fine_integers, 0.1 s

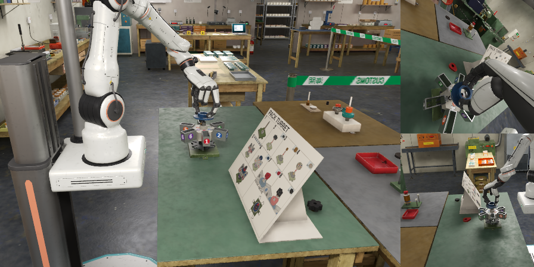R 435 256 1047, -5 -7 -100, 77 -64 0, 42, tips 21 35 176, 33 97 178, 8 98 178, -14 61 79, -31 59 72. Base. Camera 269 -1055 1489, 11 92 -38, 99 -11 1
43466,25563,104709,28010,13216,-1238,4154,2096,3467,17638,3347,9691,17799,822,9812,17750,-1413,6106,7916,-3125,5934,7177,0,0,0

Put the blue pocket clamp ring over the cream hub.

43529,25616,103873,27927,13185,-1470,2658,2321,5941,17025,3183,8433,17501,803,8660,17359,-1432,6145,7889,-3070,5931,7176,3,-1,-1
